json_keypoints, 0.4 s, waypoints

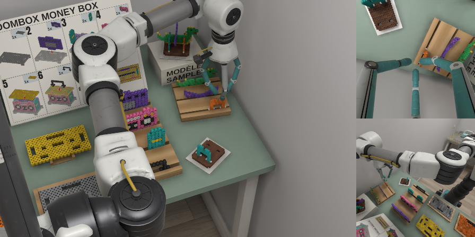R 501 -601 887, -3 -3 -100, 96 -29 -2, 19, tips 0 -16 200, 14 8 200, -14 8 200. Base. Camera -527 -46 2101, 61 -25 -75, -37 -93 1
{"arm": {"points": [505.2, -596.6, 1006.9, 482.6, -595.1, 887.4, 520.2, -606.3, 886.6], "thumb": [0.0, -16.4, 199.5], "index": [14.0, 7.9, 199.6], "middle": [-13.6, 8.0, 199.6]}, "base": [0.0, 0.0, 0.000]}

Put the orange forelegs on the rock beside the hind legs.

{"arm": {"points": [524.0, -609.7, 996.3, 503.7, -612.4, 876.5, 542.4, -619.0, 876.5], "thumb": [0.0, -15.6, 199.5], "index": [14.1, 7.9, 199.6], "middle": [-12.8, 8.1, 199.8]}, "base": [0.3, 1.0, 0.000]}
